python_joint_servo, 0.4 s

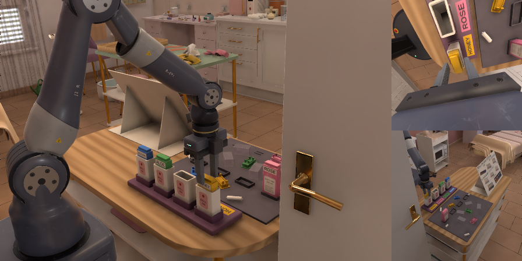R joints 20 31 99 0 50 -105, 434 -139 143, 0 0 -100, 100 -9 0, 38. Torso joints 543. Base. Camera -258 -742 647, 68 63 -38, 66 -75 -5
arm.servo_j([0.357, 0.536, 1.735, 0.003, 0.871, -1.836])
arm.gripper.move(0.038)
torso.move(0.543)
base.move(0.000, 0.000, 0.000)

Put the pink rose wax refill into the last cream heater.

arm.servo_j([0.355, 0.584, 1.502, 0.003, 1.056, -1.833])
